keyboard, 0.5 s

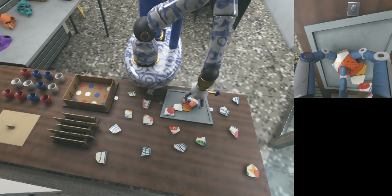R 274 730 426, -1 100 0, -64 -1 -77, 37, tips 0 -25 132, 25 14 132, -22 14 132. Base. Camera 753, 0 85 53, 100 0 0

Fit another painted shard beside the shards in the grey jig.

> z6 thumb 0 -6 2 index 6 3 2 middle -7 2 2
